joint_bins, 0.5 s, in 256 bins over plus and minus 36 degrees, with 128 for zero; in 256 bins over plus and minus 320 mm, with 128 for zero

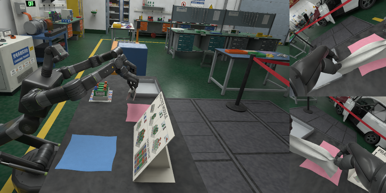R joints 134 24 -93 73 85 -71 55, 693 -76 996, 8 18 -98, 100 0 8, 0, tips 16 41 124, 17 56 125, 6 45 63, -11 43 55, -22 42 51. L joints 125 29 -76 74 74 -80 49, 693 123 1000, 8 -17 -98, -100 -1 -8, 0, tips 16 -40 123, 17 -55 124, 6 -45 63, -10 -43 56, -22 -42 51. Torso joints 103. Base. Camera 610 -1254 1513, 13 89 -44, 99 -10 8

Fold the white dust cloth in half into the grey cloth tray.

128 129 128 129 128 128 128 0 128 128 128 128 128 128 128 128 128 128 128 128 128 128 128 128 128 128 128 128 128 128 0 128 128 128 128 128 128 128 128 128 128 128 128 128 128 128 128 144 187 128
